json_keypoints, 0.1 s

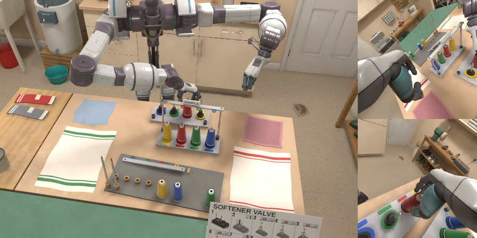R 367 167 125, -1 -3 -100, -25 97 -3, 51, tips 21 21 153, 34 93 154, 9 93 154. L 524 454 335, 0 0 -100, -77 64 0, 15, tips 24 -33 134, 26 -82 136, 8 -55 93. Base. Camera 1786 -71 1372, -71 9 -69, 12 99 1
{"right": {"points": [368.0, 170.5, 244.7, 376.2, 132.5, 125.7, 358.2, 201.3, 123.8], "thumb": [21.3, 21.5, 152.9], "index": [34.3, 92.8, 154.2], "middle": [8.7, 93.4, 154.1]}, "left": {"points": [524.2, 454.0, 455.0, 510.7, 465.3, 335.1, 537.3, 443.1, 335.0], "thumb": [23.8, -33.5, 133.6], "index": [25.6, -82.5, 135.6], "middle": [8.5, -54.5, 92.9]}, "base": [0.0, 0.0, 0.000]}

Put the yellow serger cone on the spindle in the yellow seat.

{"right": {"points": [368.0, 170.4, 246.8, 376.2, 132.4, 127.8, 358.2, 201.4, 125.9], "thumb": [21.4, 21.4, 153.0], "index": [33.3, 94.1, 154.2], "middle": [8.7, 94.1, 154.1]}, "left": {"points": [524.2, 454.0, 455.0, 510.7, 465.3, 335.0, 537.4, 443.1, 334.9], "thumb": [23.9, -33.0, 133.4], "index": [25.3, -82.4, 135.5], "middle": [8.4, -54.6, 93.0]}, "base": [0.1, 0.0, 0.000]}
